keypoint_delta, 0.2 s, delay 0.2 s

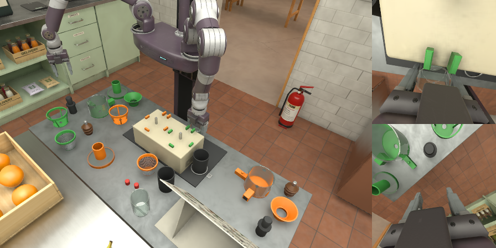R -636 709 1133, 1 100 1, -93 1 -37, 62. L 90 821 832, 0 100 -1, -78 0 63, 71. Base. Camera 903, 3 68 73, 100 -4 0

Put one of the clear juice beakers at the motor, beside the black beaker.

L500507500507499493492499506
